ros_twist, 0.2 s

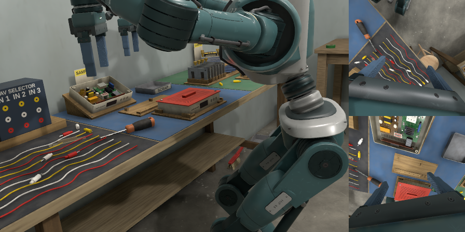R 513 -179 225, 0 0 -100, 3 -100 0, 104. L 420 320 256, -1 0 -100, -18 98 0, 110. Base. Camera 68 1045 376, 23 -92 -31, -97 -21 -8

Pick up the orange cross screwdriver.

right_twist: {linear: {x: -0.037, y: 0.168, z: -0.086}, angular: {x: 0.00, y: 0.00, z: 0.50}}
right_gripper: {position: 0.095}
left_twist: {linear: {x: 0.000, y: 0.000, z: 0.000}, angular: {x: 0.00, y: 0.00, z: 0.00}}
left_gripper: {position: 0.110}
cmd_vel: {linear: {x: 0.000, y: 0.000}, angular: {z: 0.00}}
